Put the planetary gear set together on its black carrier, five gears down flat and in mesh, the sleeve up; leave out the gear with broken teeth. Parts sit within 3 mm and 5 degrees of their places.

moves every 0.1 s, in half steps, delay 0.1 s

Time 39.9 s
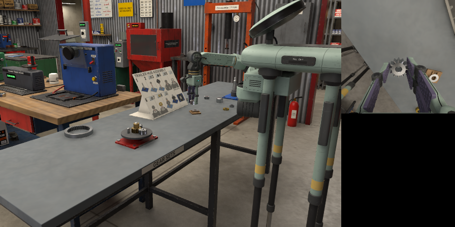C518 R530608648501600500457500590038e616562669

R415498425e385504513
R415500425500502502500e386496501
R415500425e385500493
R415498423e381508487
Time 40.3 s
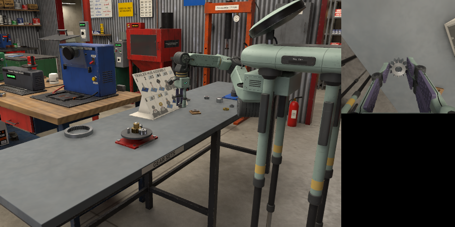C518 R512608632501600500457500590038e591562671

R415500425e388502476
R413500425e394490464
R415498425500502502500e394504462
R418498427e393520460
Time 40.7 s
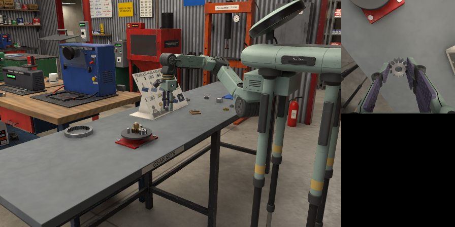C518 R493608616501600500457500590038e566561666

R418500429
R418502427
R415500425500502502500
R416498427
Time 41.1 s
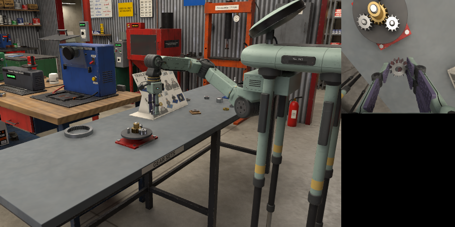C518 R476608600501600500458500591038e544563655

R416498427
R416500427
R420502431
R431510442
